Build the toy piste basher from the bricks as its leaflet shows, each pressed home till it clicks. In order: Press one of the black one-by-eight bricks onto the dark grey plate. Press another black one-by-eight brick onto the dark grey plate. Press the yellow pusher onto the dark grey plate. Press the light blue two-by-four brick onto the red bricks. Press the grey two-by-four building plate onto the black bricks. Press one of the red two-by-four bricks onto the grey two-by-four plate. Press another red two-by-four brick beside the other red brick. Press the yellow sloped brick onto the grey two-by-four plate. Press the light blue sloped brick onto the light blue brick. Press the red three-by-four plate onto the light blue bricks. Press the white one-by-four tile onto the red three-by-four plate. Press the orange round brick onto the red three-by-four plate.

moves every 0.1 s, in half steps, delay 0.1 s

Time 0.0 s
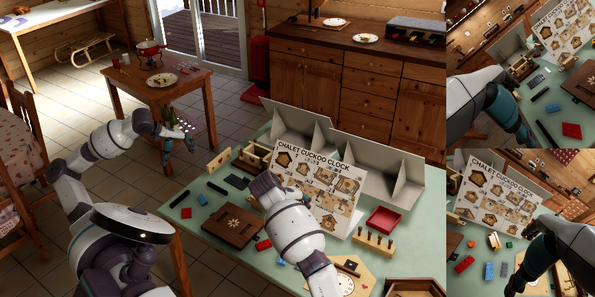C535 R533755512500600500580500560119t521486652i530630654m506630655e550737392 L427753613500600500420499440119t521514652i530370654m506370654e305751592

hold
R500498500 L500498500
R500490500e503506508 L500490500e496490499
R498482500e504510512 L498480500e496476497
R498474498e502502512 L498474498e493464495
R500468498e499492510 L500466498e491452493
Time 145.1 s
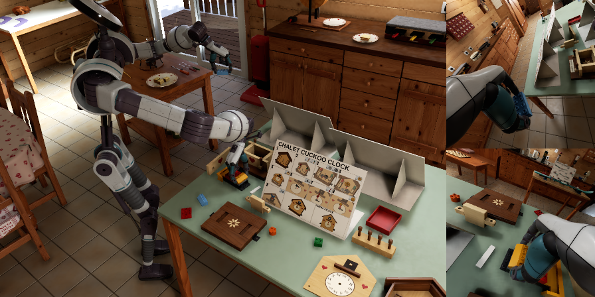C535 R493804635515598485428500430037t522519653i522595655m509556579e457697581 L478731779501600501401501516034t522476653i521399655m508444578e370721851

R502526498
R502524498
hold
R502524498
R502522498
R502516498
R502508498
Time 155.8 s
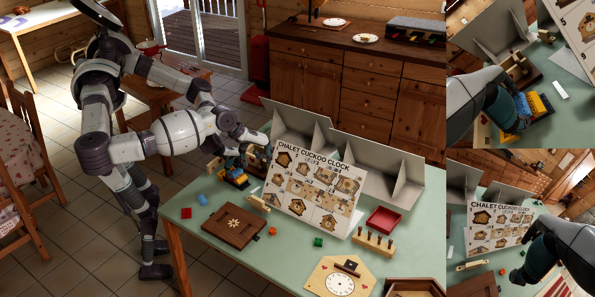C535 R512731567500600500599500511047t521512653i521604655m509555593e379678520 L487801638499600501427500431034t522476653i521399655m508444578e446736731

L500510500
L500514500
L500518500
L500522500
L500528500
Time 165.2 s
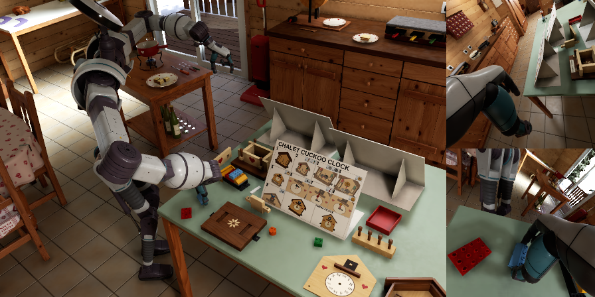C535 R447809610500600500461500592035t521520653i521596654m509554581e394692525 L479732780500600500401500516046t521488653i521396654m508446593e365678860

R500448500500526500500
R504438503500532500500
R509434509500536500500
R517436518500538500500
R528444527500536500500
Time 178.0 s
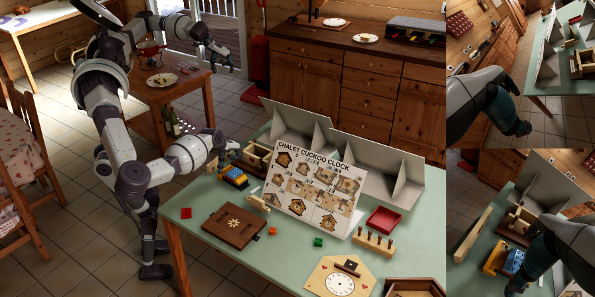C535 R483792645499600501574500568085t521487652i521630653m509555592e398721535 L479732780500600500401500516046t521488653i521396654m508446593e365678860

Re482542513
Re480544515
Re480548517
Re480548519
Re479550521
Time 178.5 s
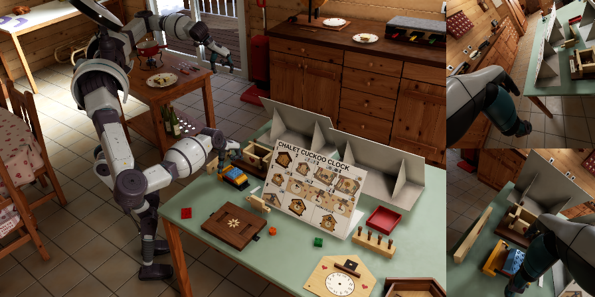C535 R483792645499600501574500568085t521487652i521630653m509555592e392732538 L479731780500600500401500516046t521488653i521396654m508446593e365678860

R500502500498500500500e477554525
Re478556529
Re476556531
Re477558535
Re475560540
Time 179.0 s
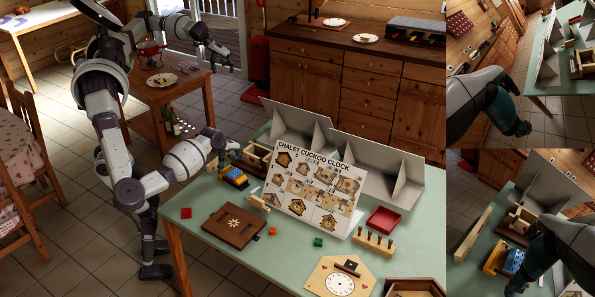C535 R483792645499600501574500568085t521487652i521630653m509555592e386746544 L479732780500600500401500516046t521488653i521396654m508446593e365678860

Re477558541
hold
Re495514511
R500500500
hold
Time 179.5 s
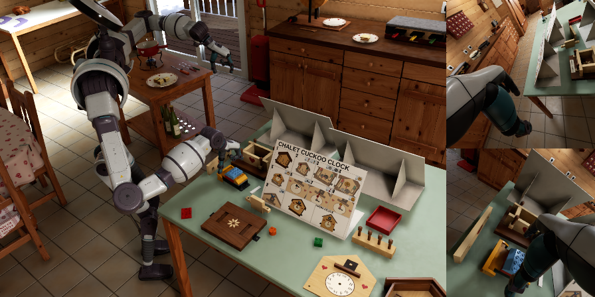C535 R483792645499600500574500568085t521487652i521630653m509555592e381757552 L479731780500600500401500516046t521488653i521396654m508446593e365678860

hold
hold
R498484498t500502501i500491502
R491472493500502500500t500505501i500488502
R475472477500510500500t500508501i500486501
R456484458500516500500t500511501i500489500
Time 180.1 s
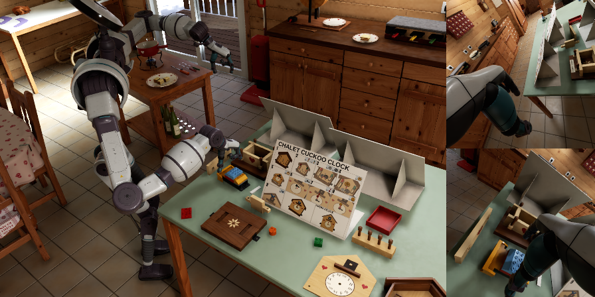C535 R482789645499600500574500567079t521488652i521622654m509555592e381756551 L479731780500600500401500516046t521488653i521396654m508446593e365678860

R442498441500520500500t500511501i500490500
R434508432500522500500t500507499i500490498e413446441
R435512436500522500500t500504499i500489493e414440445
R440514442500520500500t500506499i501491489
R444514445498520500500t500509500i501495492
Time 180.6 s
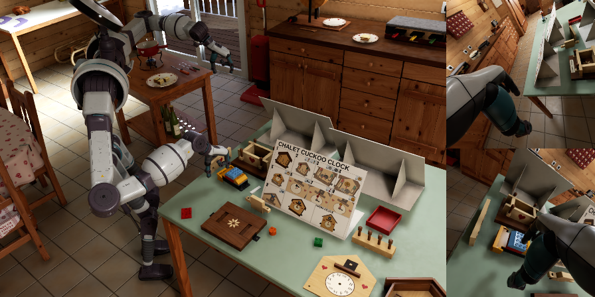C535 R467789630499600501585500552056t521502654i522602652m509555592e362744538 L479732780500600500401500516046t521488653i521396654m508446593e365678860

R444518445498518500500t500509498i501496492e403492497
R444516445498518500500t501510492i501497495e385532528
R437518438498522500500t502511484e374536541
R430520433498524500500t502510496i501496499e372512535
R430520431498524500500t499499500i500500499
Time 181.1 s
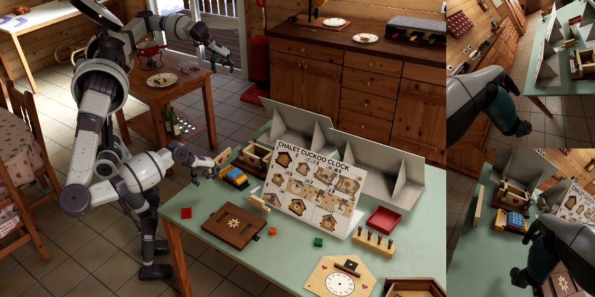C535 R452793614500600501593500536036t523518646i524594640m509555592e333744539 L479732780500600500401500516046t521488653i521396654m508446593e365678860

R430524429498524500500t500500496
R432528432498524500500t500505495i500496499m500500499
R440528442498522500500t501514495i502488498m500499496
R451530454498518500500t500500498i500501501m500500501
R465532464498514500500t500495497i499506501
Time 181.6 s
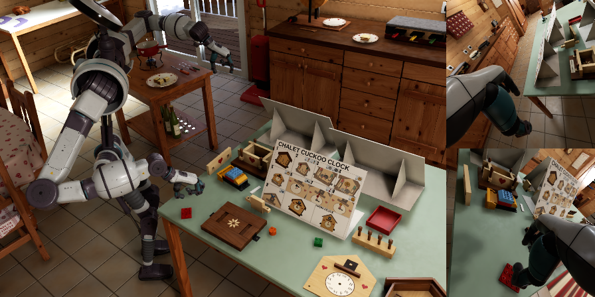C535 R433800595501600501599499513021t524528640i525586638m509554590e298740551 L479731780500600500401500516046t521488653i521396654m508446593e365678860

R479534477498508502500
R492530489t500497499
R498522498i500501500
hold
hold
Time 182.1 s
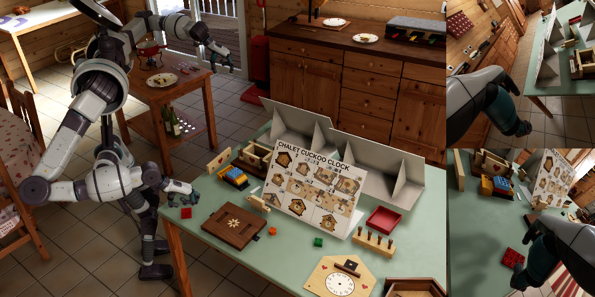C535 R429807591500600500600500508032t524522637i524594639m509555593e294741555 L479732780500600500401500516046t521488653i521396654m508446593e365678860

hold
R500500500
R502504498
R503516496500502500500
R503528496
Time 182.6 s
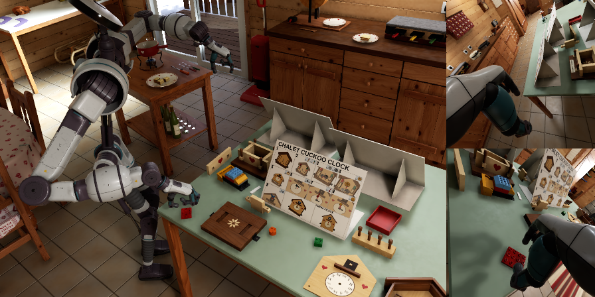C535 R429807591500600500600500508032t524522637i524595639m509555593e294741555 L479731780500600500401500516046t521488653i521396654m508446593e365678860

R503536496500502498500
R501538496
R500532500500502500500
R500522500t501502496i501498497
R500514500t500505496i501496496
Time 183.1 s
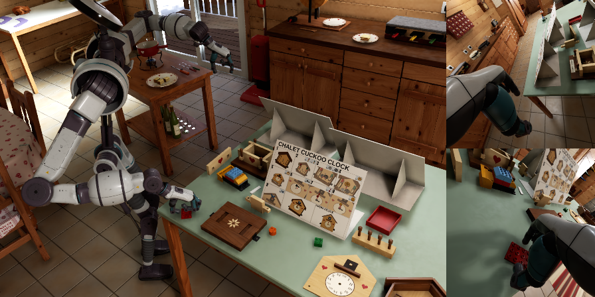C535 R430816590500600500600500507032t524522637i524595639m509555593e294745558 L479732780500600500401500516046t521488653i521396654m508446593e365678860

R500508500i501496497
R500506500t500503499i501496499
R500506500i500495500
R500506500t500501500i500495500
Rt500498501i500499499
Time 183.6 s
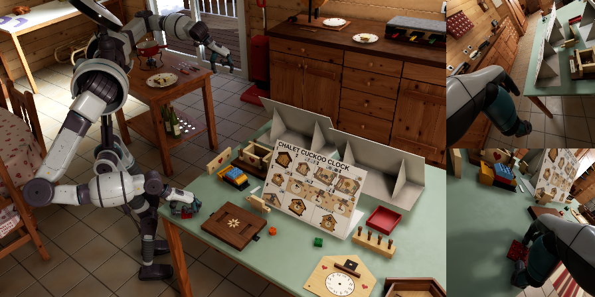C535 R430818590500600500600500506025t524526634i525588635m509555593e294747559 L479731780500600500401500516046t521488653i521396654m508446593e365678860

R500506498t500501501i500498499m500500497
Rm500499496
Rt501504498i501496500
Rm500500496
Rm500500496
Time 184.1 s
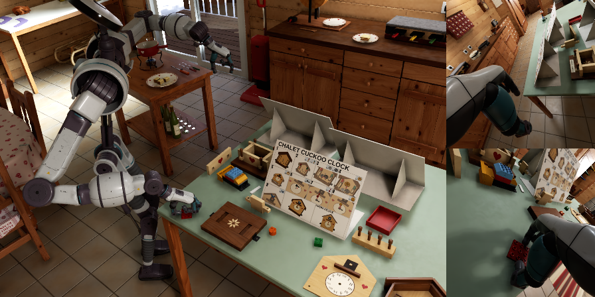C535 R430818590500600500600500506024t524526634i525588635m509554589e294746559 L479732780500600500401500516046t521488653i521396654m508446593e365678860

Rt500503499m500500496
hold
Rm500501498
R500502500
R500498500
R500490500
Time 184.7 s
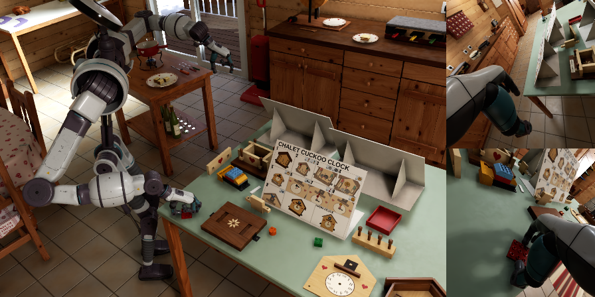C535 R430818590500600500600500506025t525526634i526588635m509555584e294746559 L479732780500600500401500516046t521488653i521396654m508446593e365678860

R500484500
R500480500i500495498m500500499
R502474502t499505498i500493498m500500497
R508464503500504500500
R525454503500508500500i501493498m500500497
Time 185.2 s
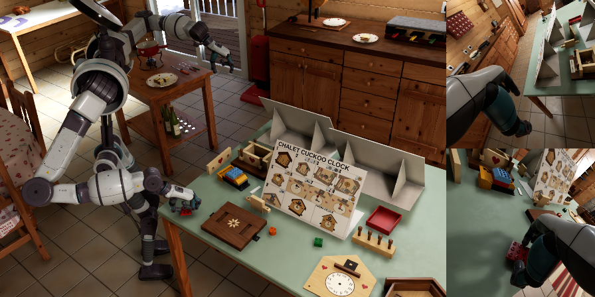C535 R431812590500600500600500505024t524527634i525588636m509555581e294745557 L479731780500600500401500516046t521488653i521396654m508446593e365678860

R545446506500512500500
R566440509502516500500
R580438511502520500500
R586438513502520500500m500501499
R589440514502520500500
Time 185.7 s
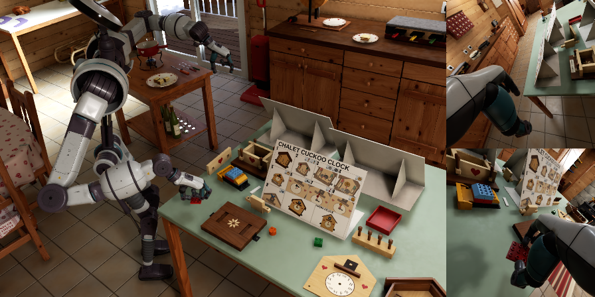C535 R448796593501600502599499490024t524527634i525588636m509555580e313757557 L479731780500600500401500516046t521488653i521396654m508446593e365678860

R587440517502520500500e622538490
R586438523502520500500
R579438532502520500500
R574436542502520500500
R564436554502520498500
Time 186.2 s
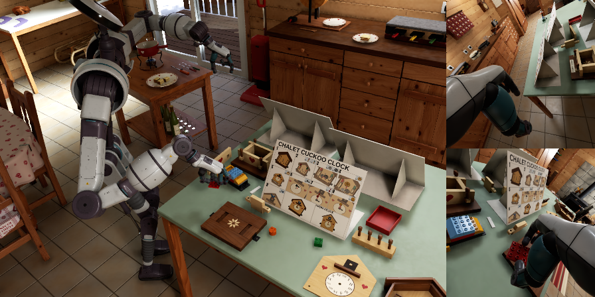C535 R470779600501600504596500472025t524527634i525588636m509556579e347767557 L479731780500600500401500516046t521488653i521396654m508446593e366678860

R555436565502520498500
R544436573502518500500
R537438580502518500500
R530442585502520498500
R526450585502520498500
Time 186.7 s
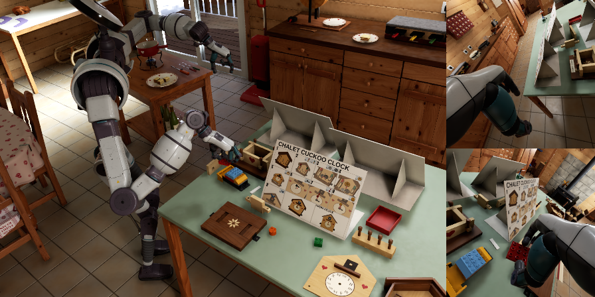C535 R481764618503600506590500456025t524527634i525588636m509556579e373772566 L479731780500600500401500516046t521488653i521396654m508446593e366678860

R520472576502516500500
R517492564502512500500e566494527
R516500558502510500500e571442458
R514524547502512500500e559424431
R511564535502516500500e518466469
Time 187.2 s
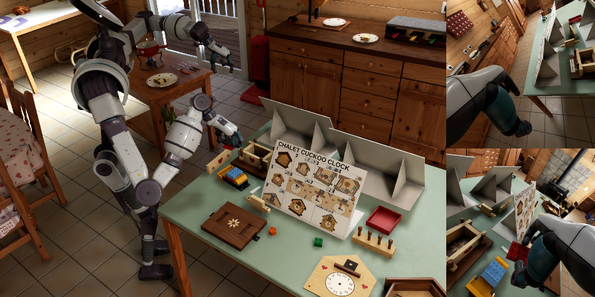C535 R486759637506600506583499444025t524527634i525588636m509556579e397770574 L479731780500600500401500516046t521488653i521396654m508446593e366678860

R505598525504518499500e475518509
R500606514504518497500e456536518
R499598504504518497500e450536517
R496592499502516498500e447540525
R497576496502514498500
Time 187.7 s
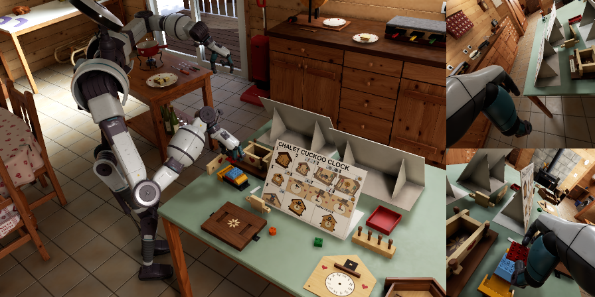C535 R487784641507599508572500431025t524527634i525588636m509556579e393771573 L479732780500600500401500516046t521488653i521396654m508446593e366678860

R498568498500510498500
R500550498500506498500
R498536500
R498522500
hold
